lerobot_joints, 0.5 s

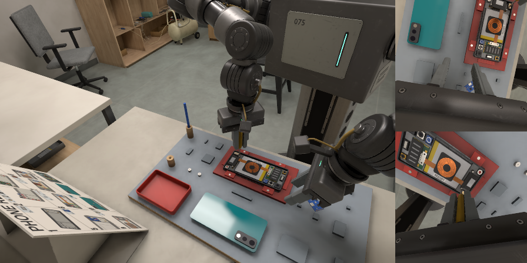R joints 114 -1 -109 96 -68 22 126, 481 3 87, 0 0 -100, 87 -49 0, 14. L joints 103 47 -98 112 -60 12 -94, 526 197 101, 13 -45 -88, -96 -27 0, 42. Torso joints 628. Camera 849 308 552, -45 -61 -65, -74 66 -10
{"right_j1.pos": 113.5, "right_j2.pos": -1.2, "right_j3.pos": -108.8, "right_j4.pos": 95.6, "right_j5.pos": -68.3, "right_j6.pos": 21.6, "right_j7.pos": 126.2, "right_grip.pos": 12, "left_j1.pos": 103.2, "left_j2.pos": 46.8, "left_j3.pos": -97.7, "left_j4.pos": 111.8, "left_j5.pos": -60.2, "left_j6.pos": 12.4, "left_j7.pos": -94.4, "left_grip.pos": 38, "t1.pos": 628.1}

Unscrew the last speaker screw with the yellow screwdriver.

{"right_j1.pos": 119.1, "right_j2.pos": -3.2, "right_j3.pos": -117.6, "right_j4.pos": 98.0, "right_j5.pos": -56.9, "right_j6.pos": 25.0, "right_j7.pos": 58.2, "right_grip.pos": 0, "left_j1.pos": 103.2, "left_j2.pos": 46.8, "left_j3.pos": -97.7, "left_j4.pos": 111.6, "left_j5.pos": -60.2, "left_j6.pos": 12.5, "left_j7.pos": -94.6, "left_grip.pos": 38, "t1.pos": 628.0}
